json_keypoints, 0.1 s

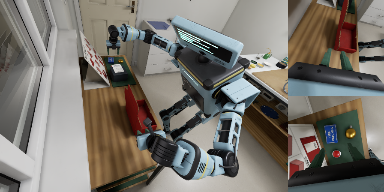R 533 -596 122, -4 -20 -98, -100 6 2, 72. L 583 233 183, -3 -71 -70, -100 4 1, 30. Base. Camera 775 488 734, -37 -61 -71, -92 37 16
{"right": {"points": [537.6, -571.9, 239.2, 579.3, -599.0, 120.7, 487.4, -593.8, 122.9]}, "left": {"points": [587.4, 319.0, 266.7, 558.5, 234.4, 182.9, 608.0, 232.3, 182.7]}, "base": [0.0, 0.0, 0.000]}

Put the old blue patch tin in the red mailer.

{"right": {"points": [544.8, -620.5, 239.1, 583.7, -653.2, 121.0, 493.1, -636.8, 122.6]}, "left": {"points": [587.1, 319.2, 266.6, 558.7, 234.9, 182.4, 608.2, 233.0, 182.2]}, "base": [0.0, 0.1, 0.000]}
